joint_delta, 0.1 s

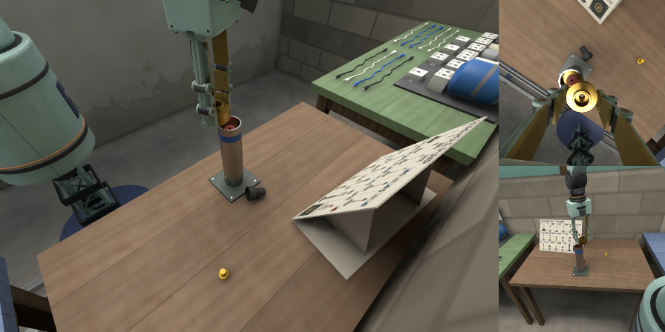R joints 55 35 124 -3 22 9, 376 -509 291, -2 0 -100, -88 -48 2, 58. Torso joints 253. Camera 136 -888 584, 44 50 -74, 75 -67 0

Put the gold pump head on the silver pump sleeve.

R485513486527492448491
